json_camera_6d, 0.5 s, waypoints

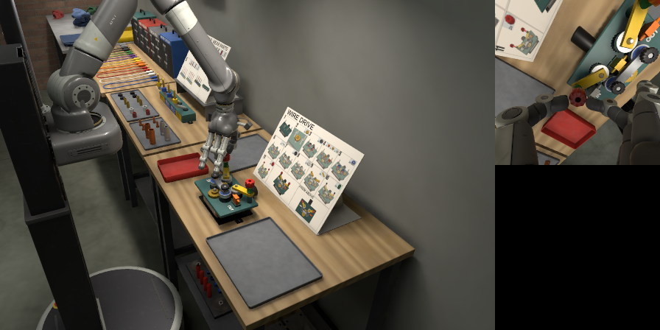R -79 -37 1429, -1 85 52, -49 45 -75, 26, tips 0 -26 158, 30 108 170, 0 24 160, -30 108 170. Base. Camera 863, 1 -85 -52
{"arm": {"position": [-0.079, -0.037, 1.429], "rotation": [0.869, 0.265, -0.418, -0.494, 0.446, -0.746], "gripper": 0.026, "thumb": [0.000, -0.026, 0.158], "index": [0.030, 0.108, 0.170], "middle": [0.000, 0.024, 0.160], "ring": [-0.030, 0.108, 0.170]}, "base": [0.000, 0.000, 0.000]}

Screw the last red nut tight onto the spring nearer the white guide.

{"arm": {"position": [-0.079, -0.037, 1.429], "rotation": [0.837, -0.281, 0.469, 0.547, 0.442, -0.711], "gripper": 0.027, "thumb": [0.000, -0.027, 0.158], "index": [0.030, 0.118, 0.163], "middle": [0.000, 0.024, 0.160], "ring": [-0.030, 0.118, 0.163]}, "base": [0.000, 0.000, 0.000]}
